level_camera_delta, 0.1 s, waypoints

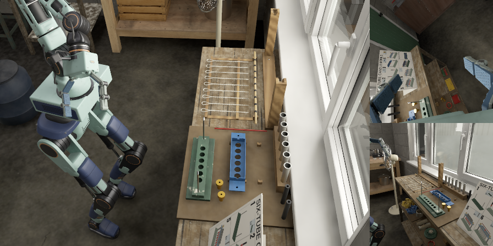R -338 814 782, 9 62 -78, -88 41 23, 138. Base. Camera 2017, -3 74 67, 100 4 0

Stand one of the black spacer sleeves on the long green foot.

R500500499500500500500 B506463523
